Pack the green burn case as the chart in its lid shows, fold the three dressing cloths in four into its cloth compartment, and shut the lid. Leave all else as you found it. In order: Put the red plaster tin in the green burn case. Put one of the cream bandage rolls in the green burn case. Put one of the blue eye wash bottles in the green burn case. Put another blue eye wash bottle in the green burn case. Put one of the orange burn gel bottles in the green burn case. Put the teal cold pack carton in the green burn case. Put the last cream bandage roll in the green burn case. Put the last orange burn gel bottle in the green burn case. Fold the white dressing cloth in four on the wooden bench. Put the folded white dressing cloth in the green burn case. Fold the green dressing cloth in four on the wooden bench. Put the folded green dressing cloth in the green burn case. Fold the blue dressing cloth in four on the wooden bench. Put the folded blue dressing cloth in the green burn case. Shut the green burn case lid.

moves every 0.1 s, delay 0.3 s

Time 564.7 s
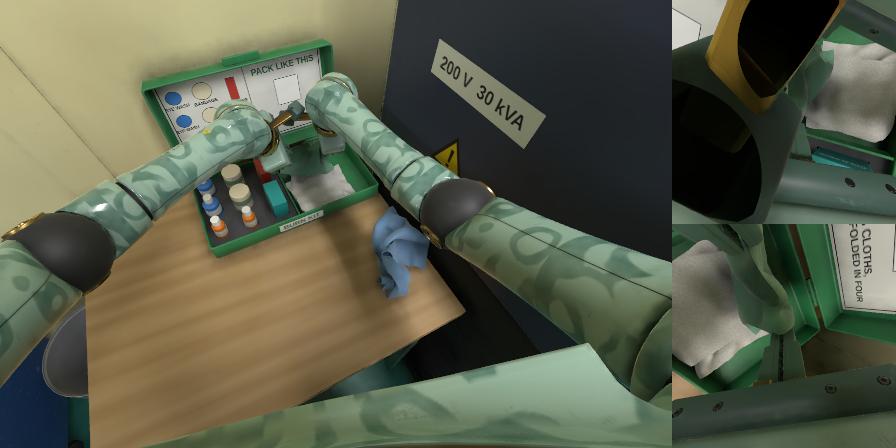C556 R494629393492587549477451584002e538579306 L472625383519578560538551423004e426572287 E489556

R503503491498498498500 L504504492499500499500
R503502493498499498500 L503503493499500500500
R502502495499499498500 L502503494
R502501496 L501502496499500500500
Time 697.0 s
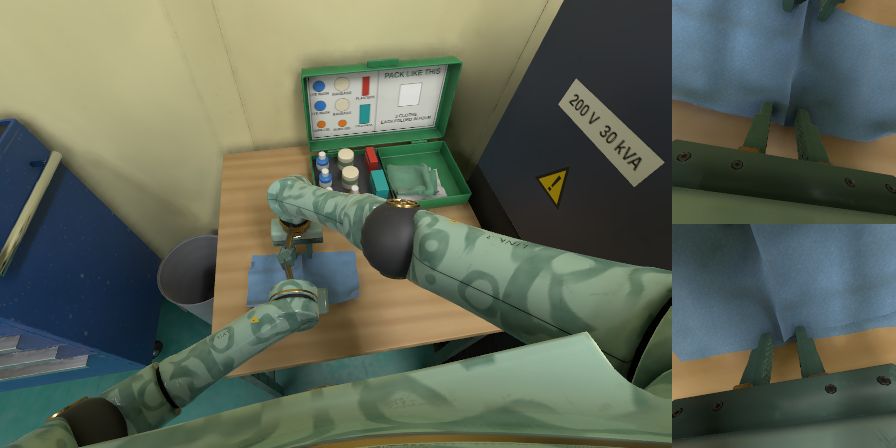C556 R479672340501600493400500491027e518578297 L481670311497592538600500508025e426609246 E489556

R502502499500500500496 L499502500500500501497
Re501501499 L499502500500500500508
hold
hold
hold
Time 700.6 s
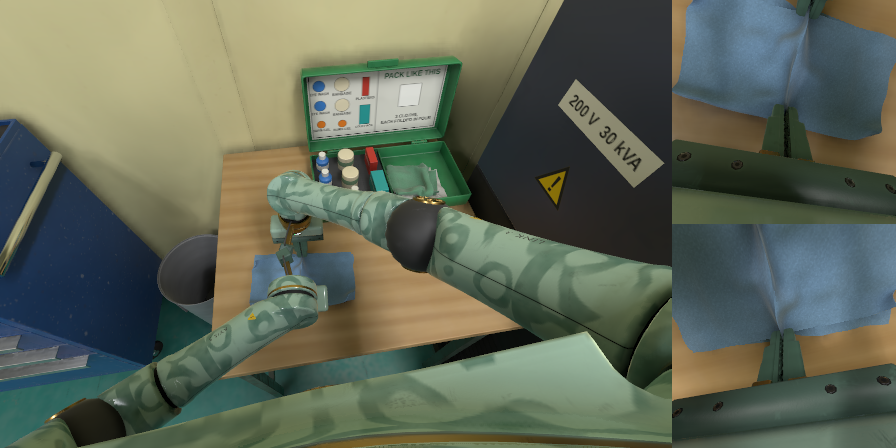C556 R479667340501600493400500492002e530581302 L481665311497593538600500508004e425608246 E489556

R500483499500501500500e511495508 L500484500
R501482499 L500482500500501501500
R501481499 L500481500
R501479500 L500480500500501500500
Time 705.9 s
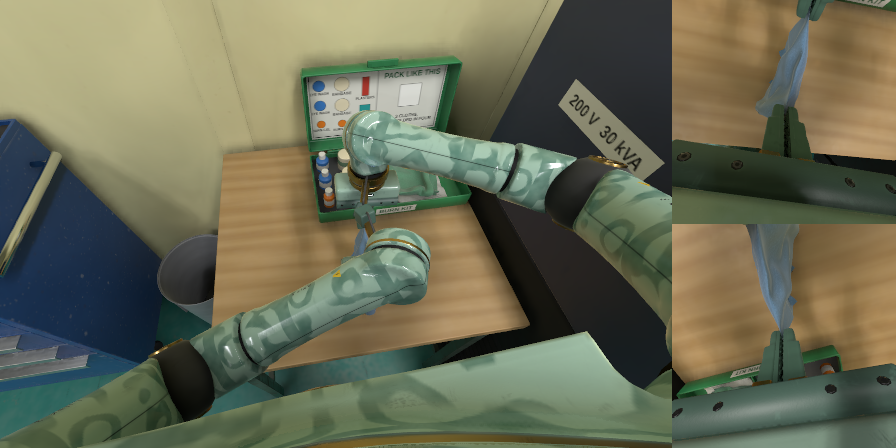C556 R514634338501600493400500493002e578574310 L516632309497593538600501506004e453602261 E489556

R496510500 L497510500
R494508499 L495508499
R492506498 L493506498
R490504498 L490505498
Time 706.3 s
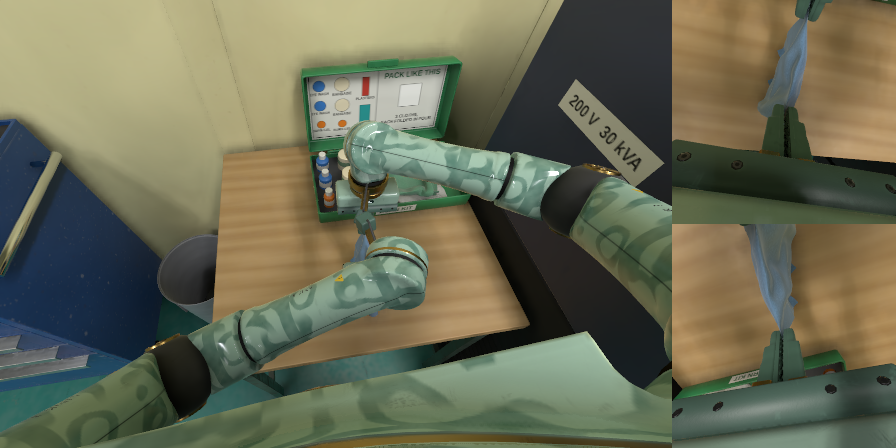C556 R514639338501600493400501493002e578576309 L516637309498593538600500506004e451601263 E489556

R488503498 L488504498
R487503498 L487503498
R486502498 L486502498
R486502498 L486502498
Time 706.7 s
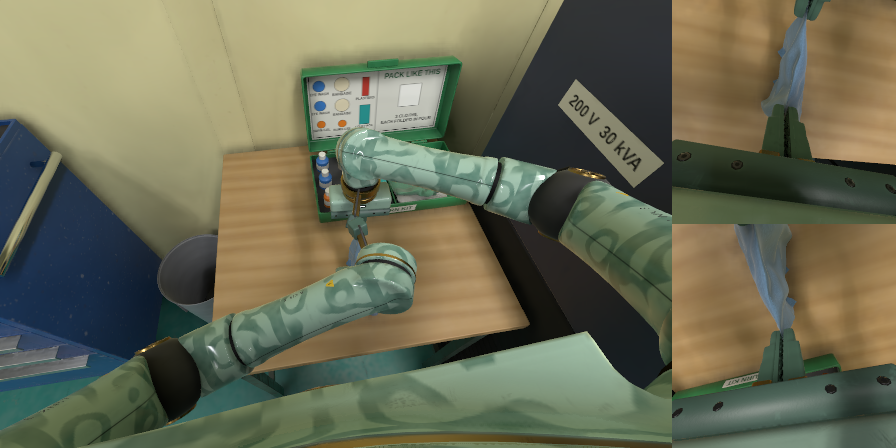C556 R510641337501600493400501493002e573578309 L512640309498593538600500506004e447602261 E489556

R487502498 L486502498e487501499
R486502497 L486503498e487501499
R486503498 L487504498e487501498
R486505498 L486506497e486501497
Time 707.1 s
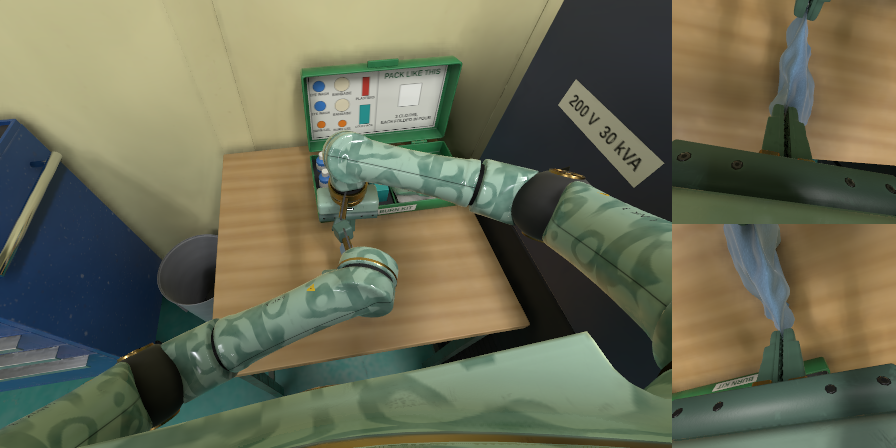C556 R504643337501600493400501493002e568579310 L506641308498593538600500506004e441603260 E489556

R486507498 L486507497e486501497
R486509497 L485509498e485501497
R485510497501500501500 L485509498e485501497
R485510497 L485510498
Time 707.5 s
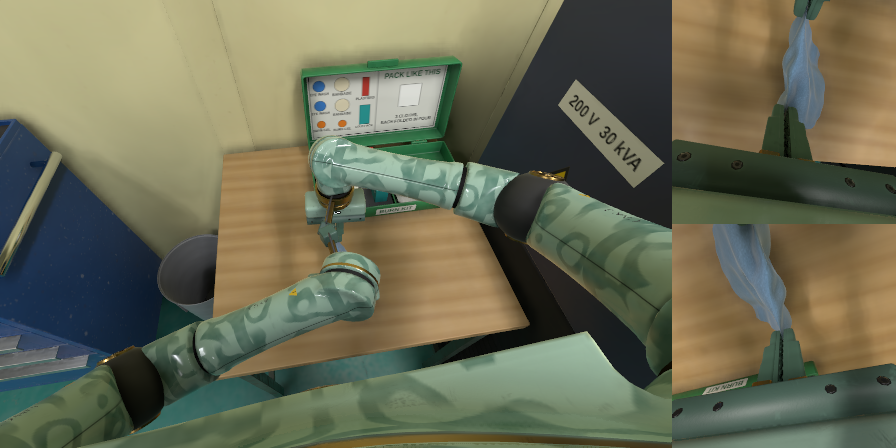C556 R499644336501600493400501493002e564580310 L501643307498593538600500506004e437604259 E489556

R485510498 L485511497
R485510498500500500500 L485511497
R486511498 L486511498
R487512498 L486512498
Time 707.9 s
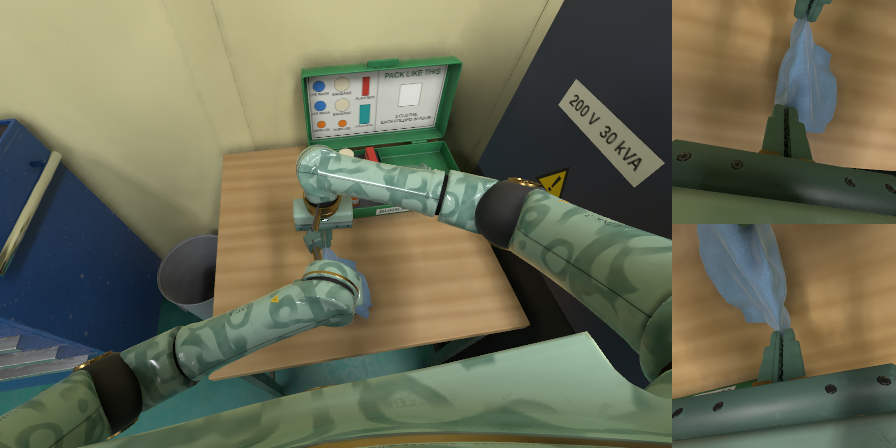C556 R493649335500600493400500493002e558582308 L495647307498593538600500506004e431604258 E489556

R487512498 L487513498
R488512498 L488513498
R488513498 L488513498
R488513498 L488513498
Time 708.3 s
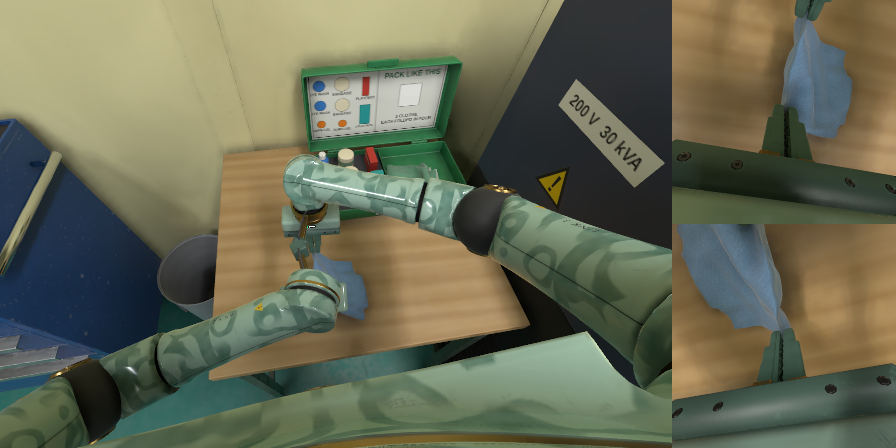C556 R487654334501600493400500493002e551583307 L489652306498593537600500506004e425604256 E489556

R488512498 L488512498e489497499
R490511498 L490512499
R492511498 L491511499
R493510499 L492510498
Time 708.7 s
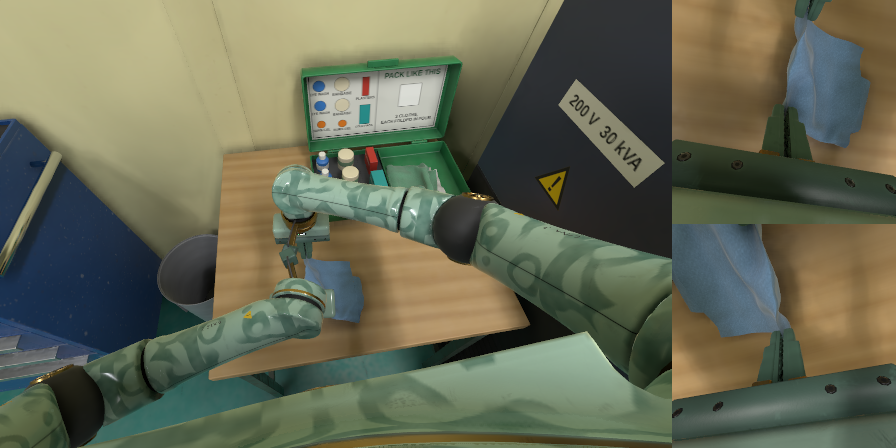C556 R482659333501600493400500493002e543584304 L484658305498593537600500506004e420604254 E489556

R492509499 L493509498
R493509499 L493509499
R494508499 L494509499
R495507499 L495508499
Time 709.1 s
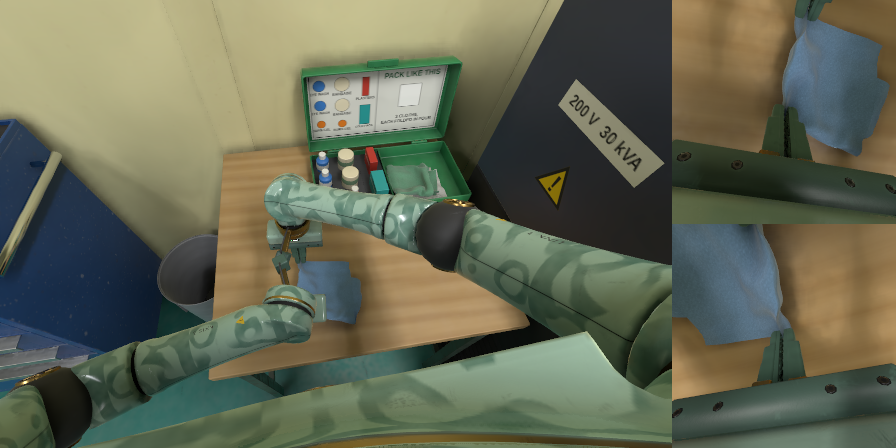C556 R479664333501600493400500493002e537585302 L480662304498593537600500506004e417603253 E489556

R496506499 L496506499
R496504499 L497504499
R498502500 L498502499
hold
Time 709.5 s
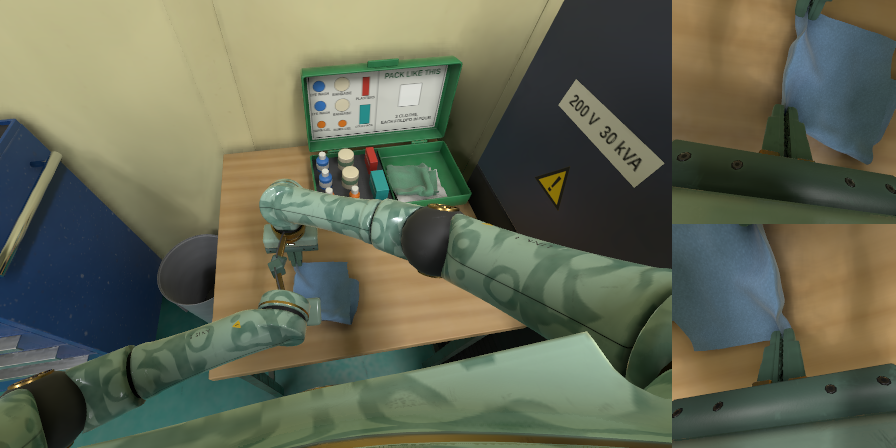C556 R476667333501600493400500493002e532585300 L478666304498593537600500506004e415603252 E489556

R500500500
hold
hold
R500499499500500500506 L500500500500500500510
L500500500500500500504
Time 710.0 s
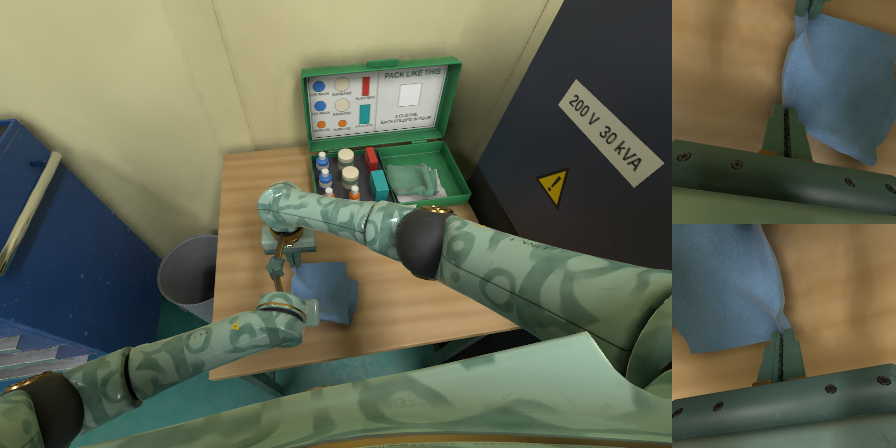C556 R476668333501600494400500493002e530584299 L477667304498593537600500506004e414603252 E489556

R499500499500500500505 L499499500
L498499500500500500507
R498499500500500500506 L498499500500500500512
R498498500 L498499499
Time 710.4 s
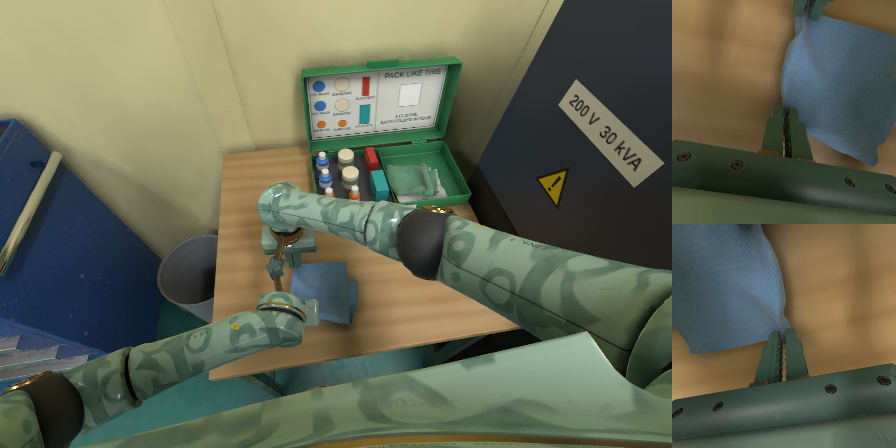C556 R475668333501600494400500493011e530584299 L477667304498593537600500506005e414603252 E489556

R497498499500500500506 L498498499500500500506
R497499499 L498499499
R498499500500500500504 L498499499500500500504
R498498500 L498498499
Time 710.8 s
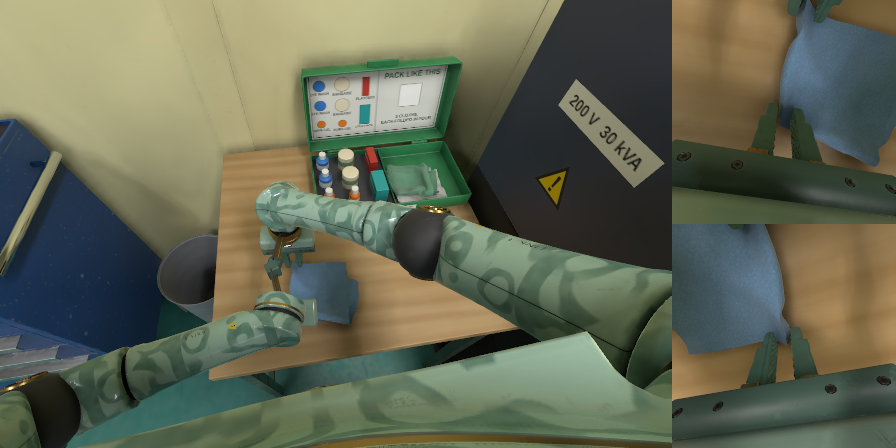C556 R475668332501600494400500493024e529584299 L476667304498593537600500506023e414603252 E489556

R498496500500501500503 L498497499500500500503
R499494500 L498495499
R500492501500501500503 L499493499500499501503
R501489501 L501491499
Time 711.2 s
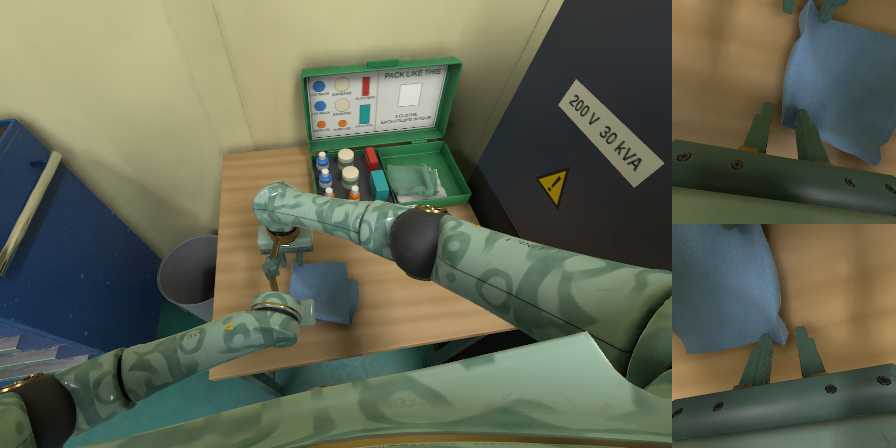C556 R473667332501600494400500494030e528583299 L475666304498593537600500506030e412602251 E489556

R503487502500501500500 L502490499e499498503
R504487502500502500500 L502489499
R505487503499503500500 L503489500500499500500
R508488504499505500500 L504491500
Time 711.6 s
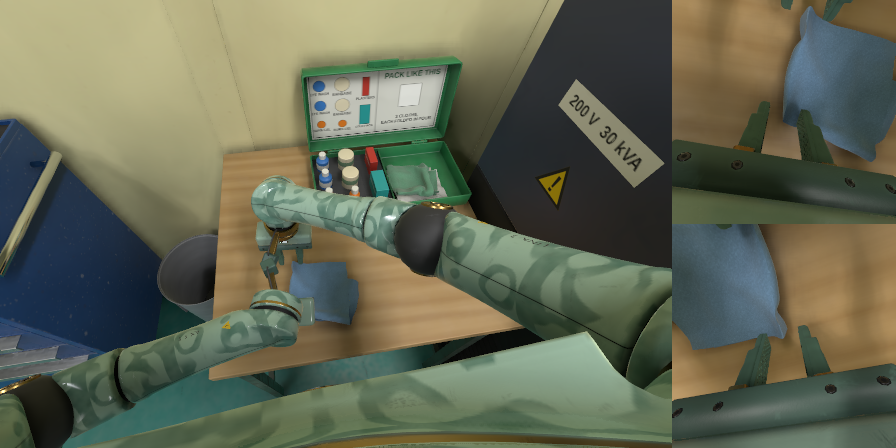C556 R474664333501600494400500494033e530583300 L475663303497593537600500507033e412602251 E489556

R511488506499507500500 L505493501
R515489507498508500500 L506495502
R518490509498509501500 L506496503499500500500
R520491509497510501500 L506497503
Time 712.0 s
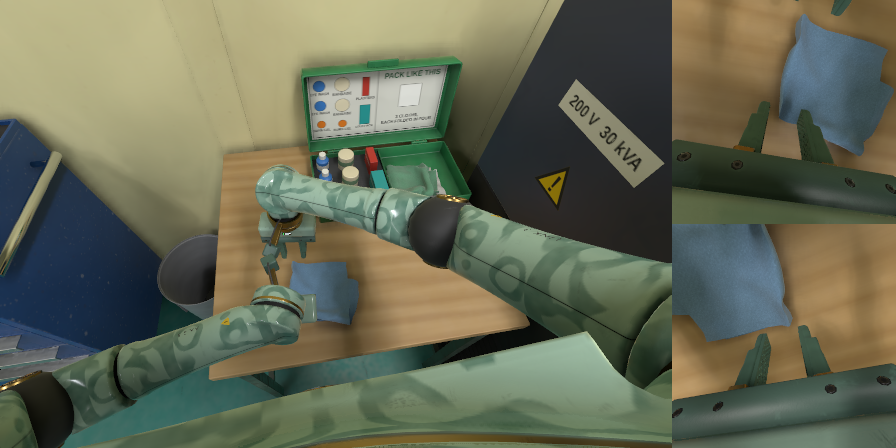C556 R476659334500600493400500500033e535583303 L477659303497593537600500508033e413602252 E489556

R520491509497511500500 L507498503
R520491509497511500500 L507498503
R520491509498511500500 L507498503499500500500
R520491510498511501500 L506498503
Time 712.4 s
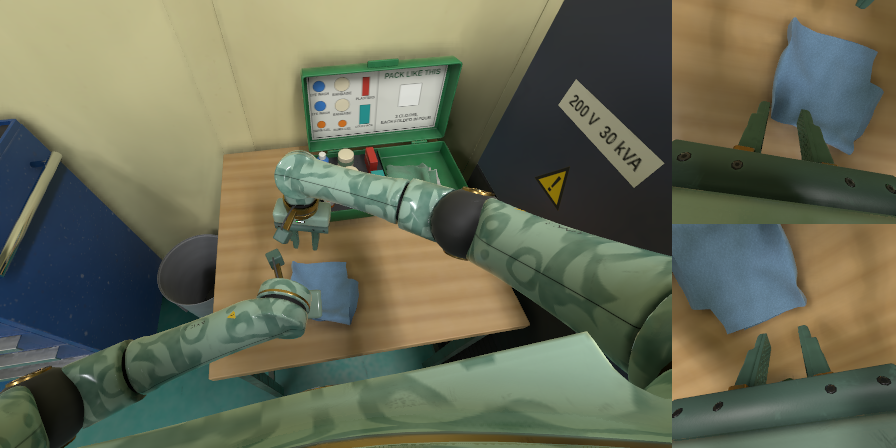C556 R484655338498599490401499514033e543583305 L479658305497593536600500508033e415602253 E489556

R519491510497510501500 L507498503499500499500
R520491510497510500500e517494506 L507498503
R519491509498511500500e518494506 L508498505499500500500
R519492509498511501500 L509498507499500500500
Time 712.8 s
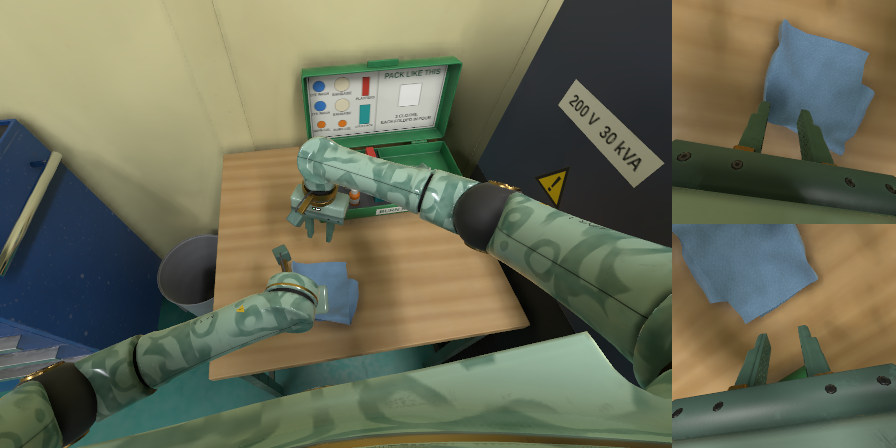C556 R493650343495599487405499531033e552582308 L482657306497594535600500508033e419603255 E489556

R519493509497511502500 L511499510498500500500
R519494509497510502500 L511501512498500500500
R518495509497510502500 L513501514498500500500
R518495509497511502500 L514501515498500500500e516494514
